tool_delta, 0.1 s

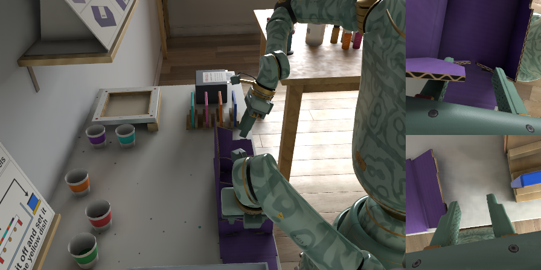R 97 626 854, -40 90 -15, -2 15 99, 36. L 70 596 493, -1 92 39, 100 1 1, 53. Base. Camera 1456, -2 60 80, 100 4 0

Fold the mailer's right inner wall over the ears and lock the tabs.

R497501510503500501500 L496501511499499500501 B500500500
